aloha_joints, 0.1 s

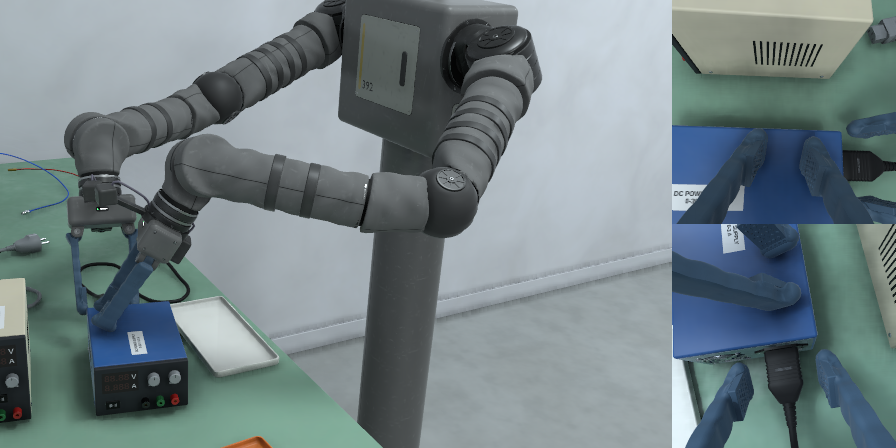R joints 67 -9 -52 34 -139 82 -68, 695 131 64, 13 48 -87, 97 -25 0, 56. L joints 59 35 -57 80 -148 81 -8, 723 212 92, 48 -19 -86, -37 -93 0, 30. Camera 1062 1233 635, -54 -76 -35, -83 55 7
[1.033, 0.614, -0.994, 1.400, -2.581, 1.409, -0.146, 0.24, 1.172, -0.157, -0.914, 0.589, -2.425, 1.428, -1.185, 0.45]

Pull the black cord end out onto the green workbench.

[1.005, 0.607, -1.001, 1.382, -2.582, 1.385, -0.145, 0.24, 1.176, -0.176, -0.909, 0.546, -2.420, 1.406, -1.198, 0.45]
